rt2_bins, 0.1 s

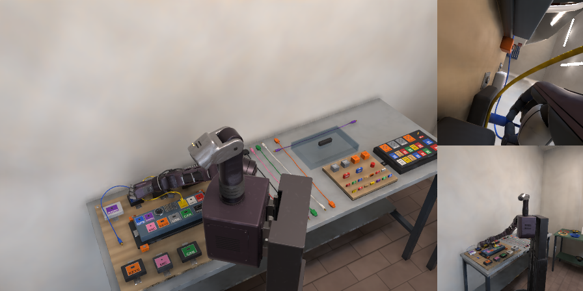R 580 -323 59, 88 -25 -40, 33 93 17, 0, tips 11 31 91, 16 44 92, 6 38 53, -8 36 47, -18 36 43. Base. Camera -143 692 1311, 23 -72 -65, -97 -25 -6

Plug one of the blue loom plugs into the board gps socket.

0 128 128 128 128 128 128 255 128 128 128 128 128 128 128 128 128 128 128 128 128 128 128 128 128 128
